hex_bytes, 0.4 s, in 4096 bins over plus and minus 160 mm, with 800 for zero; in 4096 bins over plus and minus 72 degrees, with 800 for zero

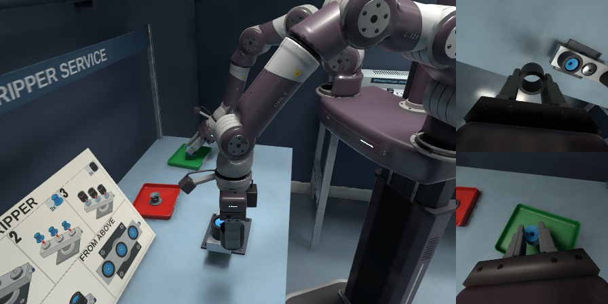R -149 591 1082, -72 67 -18, -24 0 97, 27. L 11 467 491, 0 100 0, 2 0 100, 48. Base. Camera 638, 0 49 87, 100 0 0

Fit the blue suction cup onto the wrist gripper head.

9784E86468A980176BB93800800800800800800997800800800
